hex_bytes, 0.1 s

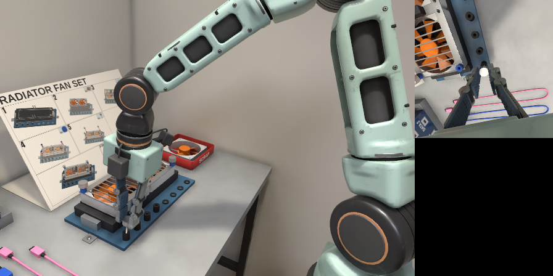R -130 426 505, -9 99 5, 89 11 -44, 19. Base. Camera 505, 4 42 91, 100 -9 0

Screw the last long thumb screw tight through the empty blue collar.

7FB7FF7807E27FB7B9EA5800800800
